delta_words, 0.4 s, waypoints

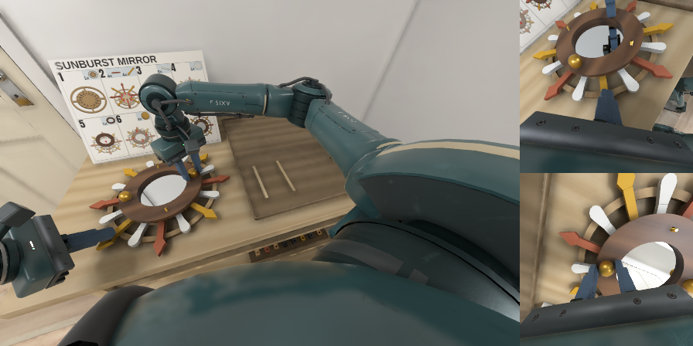R -188 342 338, 0 100 0, -58 0 -81, 32. L -328 355 164, 33 70 64, 67 30 -67, 0. Base. Head -37 46. Camera 1191, 0 72 70, 100 0 0

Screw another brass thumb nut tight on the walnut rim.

R left 1 tipnear 1 ccw 23 close 14 L down 4 near 1 tipnear 1 open 1 B500500500
